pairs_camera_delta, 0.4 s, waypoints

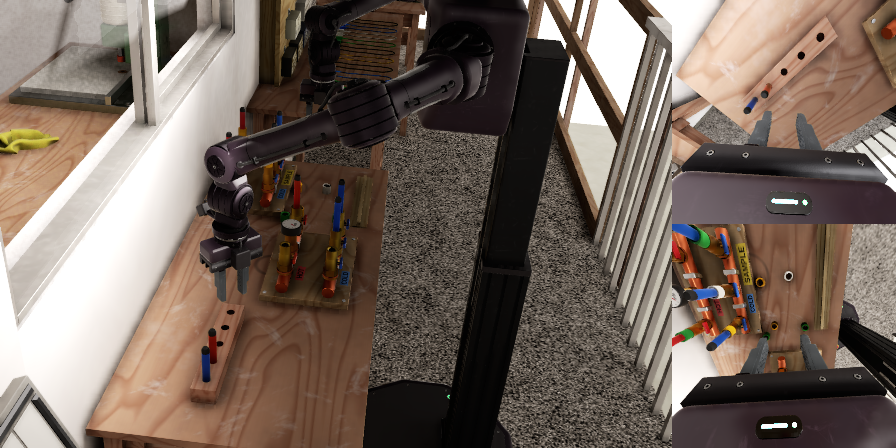R -43 -266 2079, -6 86 51, 99 10 -5, 46. L -203 130 1502, -6 86 51, 80 -27 54, 35. Base. Camera 1097, 6 -86 -51

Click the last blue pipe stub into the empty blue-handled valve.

R: position x=+0 y=+0 z=+0 | L: position x=-40 y=+68 z=-36 rotation rx=-0.2 ry=-0.1 rz=+0.2
